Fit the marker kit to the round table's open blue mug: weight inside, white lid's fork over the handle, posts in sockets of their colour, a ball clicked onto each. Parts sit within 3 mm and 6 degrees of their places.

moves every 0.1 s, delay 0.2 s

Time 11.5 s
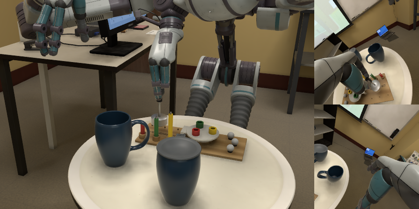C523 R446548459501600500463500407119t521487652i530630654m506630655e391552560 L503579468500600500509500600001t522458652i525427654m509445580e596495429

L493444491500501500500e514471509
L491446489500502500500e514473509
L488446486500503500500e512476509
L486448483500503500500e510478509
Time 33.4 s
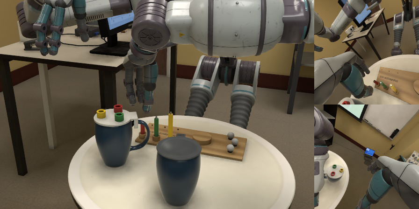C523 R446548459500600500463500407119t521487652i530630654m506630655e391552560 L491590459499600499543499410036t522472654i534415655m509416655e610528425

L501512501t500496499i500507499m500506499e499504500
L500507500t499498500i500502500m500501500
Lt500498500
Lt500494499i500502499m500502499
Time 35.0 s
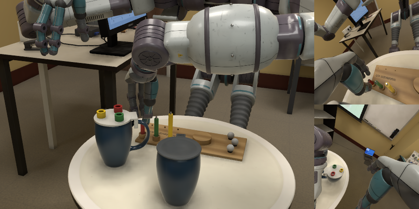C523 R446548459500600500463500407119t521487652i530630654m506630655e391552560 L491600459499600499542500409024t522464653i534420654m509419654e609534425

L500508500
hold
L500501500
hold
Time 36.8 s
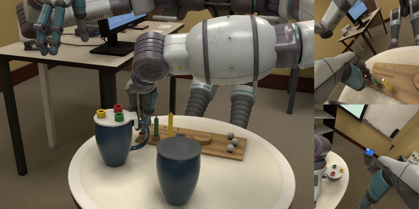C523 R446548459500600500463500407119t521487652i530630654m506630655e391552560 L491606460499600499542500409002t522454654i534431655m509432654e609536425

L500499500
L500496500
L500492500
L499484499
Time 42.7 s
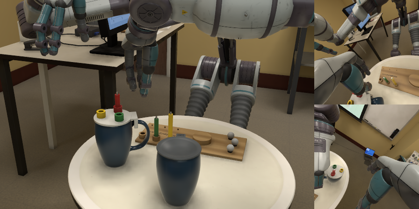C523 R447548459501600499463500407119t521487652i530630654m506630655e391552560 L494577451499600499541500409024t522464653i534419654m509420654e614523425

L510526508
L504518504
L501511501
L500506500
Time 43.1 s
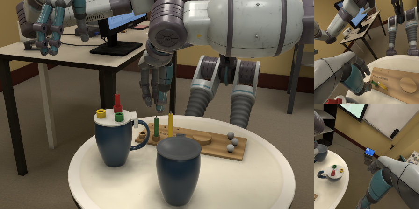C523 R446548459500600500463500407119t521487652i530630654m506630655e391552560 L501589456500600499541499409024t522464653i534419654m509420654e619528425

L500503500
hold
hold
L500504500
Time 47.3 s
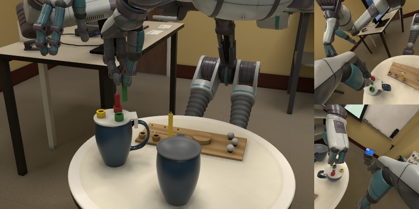C523 R446548459500600500463500407119t521487652i530630654m506630655e391553560 L482561429500600500565499424000t521451653i534430655m509431654e604513425

L500508499
L501506501
L500502500
hold
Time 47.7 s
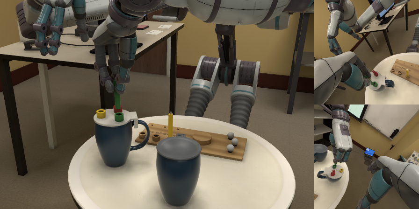C523 R446548459500600500463500407119t521487652i530630654m506630655e391552560 L480565426501600499567498426000t521451653i534430655m509431654e603515425

hold
hold
L501501500502500501500
L501503499504500502500
L502506497507499503500
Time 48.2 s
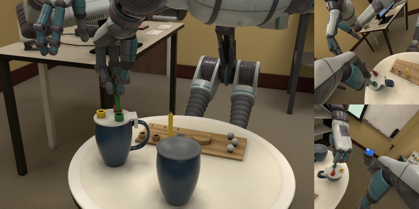C523 R446548459500600500463500407119t521487652i530630654m506630655e391552560 L480565426500600498567499426000t521451653i534430655m509431654e603515425

L502508497507499503500
L502510498505499502500
L501510500502500501500
L500510501
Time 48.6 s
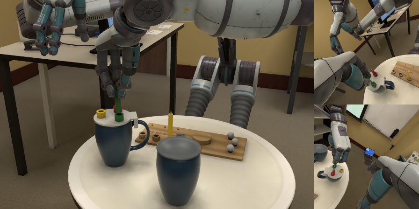C523 R446548459500600500463500407119t521487652i530630654m506630655e391552560 L481568425496600507568508427000t521451653i534430655m509431654e606521425

L500509501
L500508500
L500505499
Le500497500
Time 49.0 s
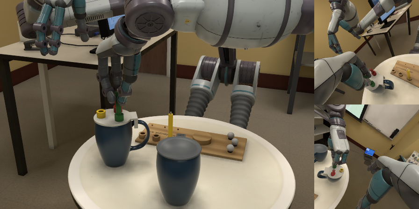C523 R446548459500600500463500407119t521487652i530630654m506630655e391552560 L481572426496600508568508427000t521451653i534430655m509431654e606524425

hold
hold
hold
hold
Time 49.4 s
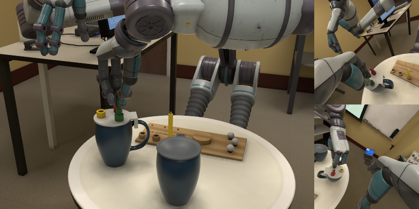C523 R446548459500600500463500407119t521487652i530630654m506630655e391553560 L481572425496600508568508427000t521451653i534430655m509431654e606523425

Lt501497499i500502499m500501499
Lt501503500i500497499m500496500
Lt500511500i500491500m500490500
Lt500513500i500491500m500489501
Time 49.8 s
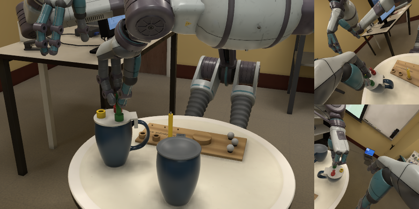C523 R446548459500600500463500407119t521487652i530630654m506630655e391553560 L481572425496600508568508427001t521451653i534429655m509431654e606523425

Li500492500m500491500
Li500497500m500496500
Lm500499500
hold
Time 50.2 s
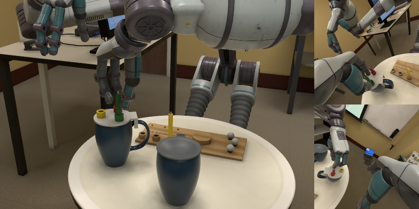C523 R446548459500600500463500407119t521487652i530630654m506630655e391553560 L481572425496600508568508427024t521464653i534419655m509419654e606523425

L500497500
L500491500
L501482501
L502474502
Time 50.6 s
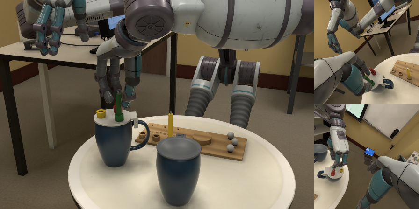C523 R446548459500600500463500407119t521487652i530630654m506630655e391553560 L481571425496600508568508427025t521464653i534419655m509419654e606523425

L508475508e509485501
L518485517499500499500e519487501
L529499526497500499500e533491502
L537511532497500499500e541498503
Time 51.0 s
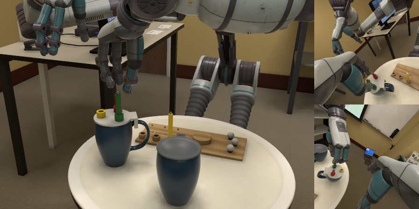C523 R446548459501600500463500407119t521487652i530630654m506630655e391552560 L484562429496600507568508427025t521464653i534419655m509419654e610517425

L540519534497501499500e543501504
L540526535498501499500e539508504
L536530533498500498500e536509505
L533533530498500498500e533508506
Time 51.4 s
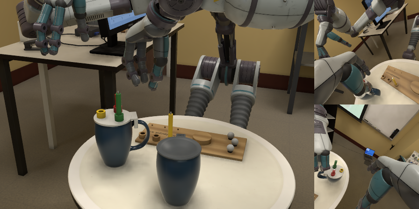C523 R447548459501600500463500407119t521487652i530630654m506630655e391553560 L499569442498600502567503426025t521464653i534419655m509419654e626518427

L527532524
L519530517499501499500
L510523509
L504516503
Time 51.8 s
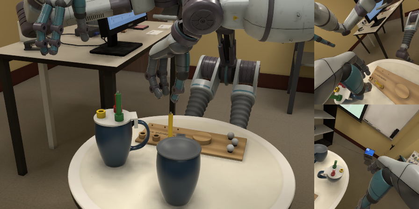C523 R447548460500600499463500407119t521487652i530630654m506630655e391552561 L510581452499600499567499426025t521464653i534419655m509419654e636522429

L500510500
L499506500
hold
hold
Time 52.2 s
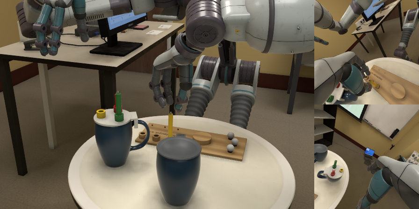C523 R446548459500600500463500407119t521487652i530630654m506630655e391552561 L511587453500600499567499426025t521464653i534419655m509419654e637524429

hold
L500504500
L500510500500499500500e502502500
L500518500e499505499
L500522500e500508499
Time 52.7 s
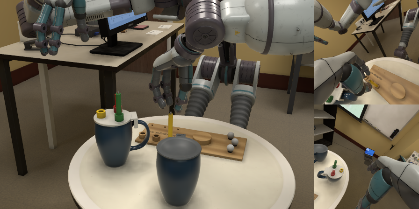C523 R446548459500600500463500407119t521487652i530630654m506630655e391552561 L511588453500600499567499426025t521464653i534419655m509419654e637525429

L500522501e501511500
L500515500e499507500
L500510500e500504500
L500506500
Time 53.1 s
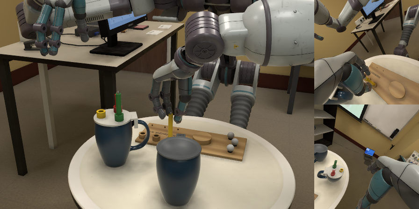C523 R446548459500600500463500407119t521487652i530630654m506630655e391552560 L511596453500600499568499426025t521464653i534419655m509419654e637528429

hold
hold
hold
Lt500499500i500502500m500502500
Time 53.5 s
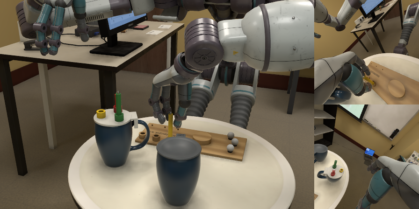C523 R446548459500600500463500407119t521487652i530630654m506630655e391552560 L511598453500600499568499426025t521464653i534419655m509419654e636529429

Lt500495500i500505500m500505500
Li500506500
Lt500496500i500506500m500505500
Lt500496500i500506500m500505500
Li500506500m500505500
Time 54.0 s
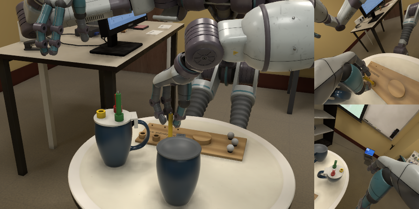C523 R446548459500600500463500407119t521487652i530630654m506630655e391552560 L511598453500600499568499426015t521460653i534425655m509425654e636529429

Lt500496500i500506500m500505500
Lt500496500i500506500m500505500
Lt500496500i500505500m500505500
Lt499500500i499502500m500501500
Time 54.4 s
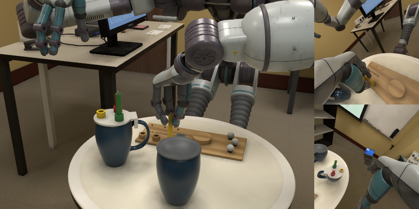C523 R446548459500600500463500407119t521487652i530630654m506630655e391552560 L511598453500600499568499426004t522456653i534432655m509431655e636529429

Lt500497499i499502499m500501499
Lt500496498i499502498
Lt501494499i499504499m500503499
Lt500496499
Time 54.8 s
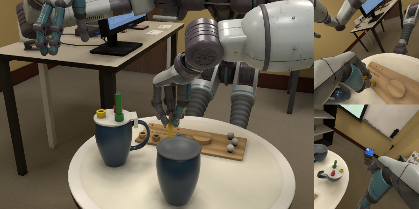C523 R446548459500600500463500407119t521487652i530630654m506630655e391552560 L511598453500600499568499426002t521455653i534434655m509432655e636529429

L500498500i500503499
L500494500m500502499
L499488500
L496478498
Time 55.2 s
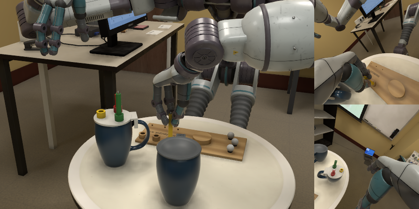C523 R446548459500600500463500407119t521487652i530630654m506630655e391552560 L511597453500600499568499426001t521455653i534435655m509432655e636529429

L492468496e495485499
L484459491e486479497
L477455488e479476496
L471455485e471480495
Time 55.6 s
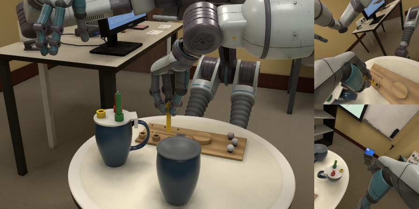C523 R446548459500600500463500407119t521487652i530630654m506630655e391552560 L508585451500600499568499426000t521455653i534435654m509432655e634523428

L468454483e468480496
L467457483t500496499e467481497
L466458482t500495499m500503499e465480498
L464461481e461482499
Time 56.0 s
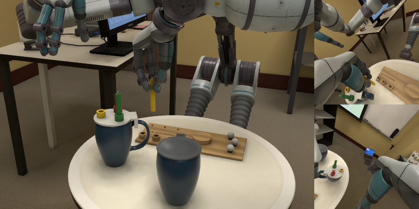C523 R446548459500600500463500407119t521487652i530630654m506630655e391552560 L495566445500600499568499426000t521454653i534435654m509432655e622515426

L462464480e458484500
L460469478e458483502
L460481479
L466498482499500500500
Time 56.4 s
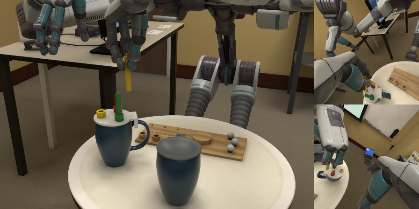C523 R446548459500600500463500407119t521487652i530630654m506630655e391553560 L481552436500600500568500426000t521454653i534435654m509432655e606508426

L474515486
L485525491
L494525496e495510499
L499520499e500506499
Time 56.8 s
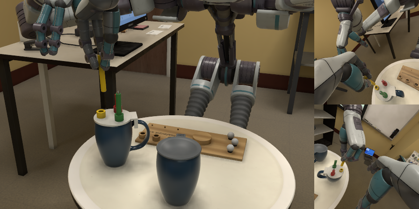C523 R446548459500600500463500407119t521487652i530630654m506630655e391553560 L470555430501600499567499426000t521454653i534435654m509432655e593511426

L500513500
L500508500
L500504500
L500502500
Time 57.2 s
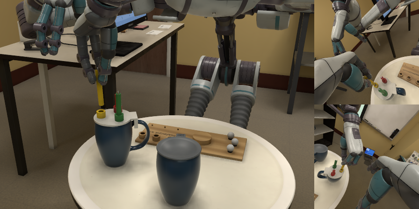C523 R446548459500600500463500407119t521487652i530630654m506630655e391553560 L469561430500600499568499426000t521454653i534435654m509432655e593513426

hold
hold
hold
L500502501500500501500
L501504501499500502500
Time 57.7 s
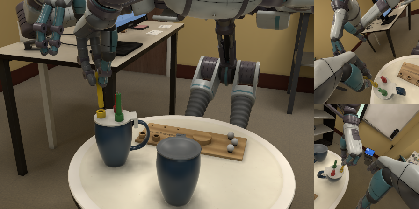C523 R446548459500600500463500407119t521487652i530630654m506630655e391553560 L469561430500600499568499426000t521454653i534435654m509432655e593513426

L501507501499500502500
L501507501499500502500
L501509500
L500509500
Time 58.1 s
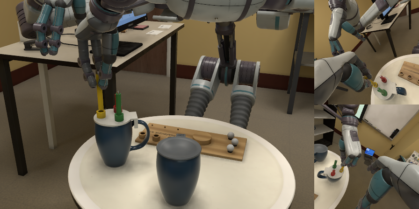C523 R446548459500600500463500407119t521487652i530630654m506630655e391553560 L469564430498600498568500426000t521454653i534435654m509432655e595515426

L500509500
L500508501
L500505500
L500503500
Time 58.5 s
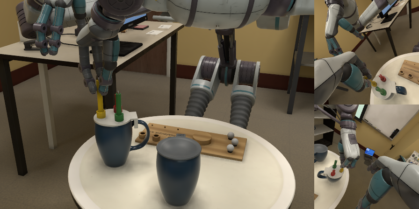C523 R446548459500600500463500407119t521487652i530630654m506630655e391553560 L469567430497600497568500426000t521454653i534435654m509432655e596517425

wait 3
Lt500497499i499501500m500501499
Lt500503499i500494500m500495499
Lt500510500i500491500m500488500
Lt500512500i500490499m500487500
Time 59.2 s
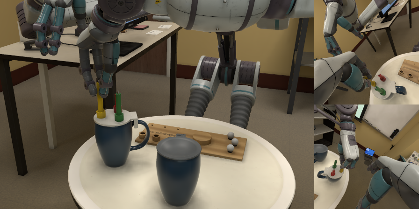C523 R446548459500600500463500407119t521487652i530630654m506630655e391553560 L469568430497600497568500426001t521454653i534435655m509431655e596518425

Li500487500
hold
hold
hold
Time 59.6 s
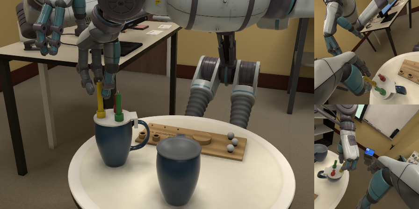C523 R446548459500600500463500407119t521487652i530630654m506630655e391553560 L469568430497600497568500426024t521465653i534424654m509419655e596518425

L500497500e499496500
L500491500e501491501
L500481500
L501471500
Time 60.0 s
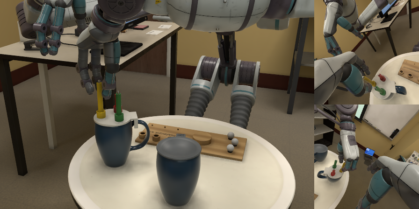C523 R446548459500600500463500407119t521487652i530630654m506630655e391553560 L469567430497600497568500426028t521466653i534418654m509418655e596516425

L508472502500499500500
L520479502500497500500e523487500
L534492504501495499500e537493499
L547505505501493499500e553497500
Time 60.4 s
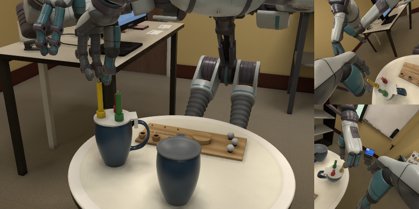C523 R446548459501600500463500407119t521487652i530630654m506630655e391552560 L471557431497600497568500427028t521466653i534418654m509418655e599511426

L553515506501492500500e559505501
L555520506501492500500e562508504
L554524507501492499500e560510507
L552524506501493499500e558508510
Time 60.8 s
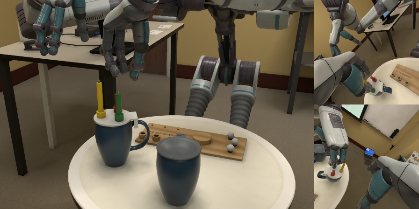C523 R446548459501600499463500407119t521487652i530630654m506630655e391553560 L490560433498600497575500434028t521466653i534418654m509418655e622512427

L551528507501493499500e556511512
L550529506501493499500e554514514
L549529506501493499500e554512517
L549531506501493499500
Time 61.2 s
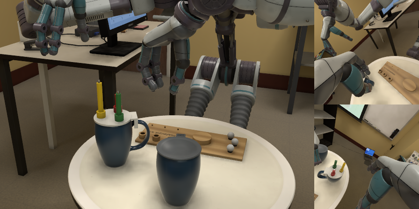C523 R446548459501600500463500407119t521487652i530630654m506630655e391553560 L511570436499600497582500442028t521466653i534418654m509418655e645516432

L548532506501493500500
L548532506501493500500
L546534506501493499500e546513525
L543535505500494499500e541509525
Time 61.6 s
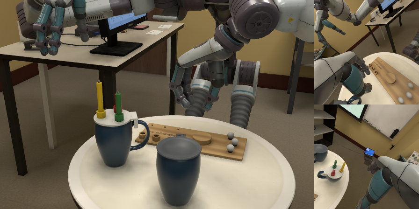C523 R446548459501600499463500407119t521487652i530630654m506630655e391552560 L531583439499600498587500451028t521466653i534418654m509418655e665523441

L535533505500495499500
L525528504500496500500
L514522502
L506516500
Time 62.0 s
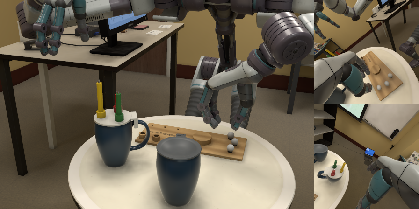C523 R446548459501600499463500407119t521487652i530630654m506630655e391552560 L547596441500600498591499459028t521466653i534418654m509418655e679527450

L502510500
L500506500
L500503500
hold
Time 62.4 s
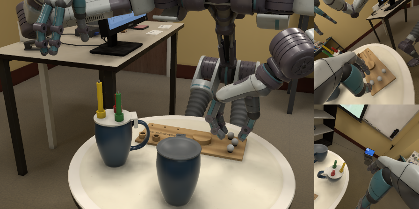C523 R446548459500600500463500407119t521487652i530630654m506630655e391552560 L549602442500600498591500460028t521466653i534418654m509418655e680529451

hold
hold
L500503500
L501508500501499500500
L501514500
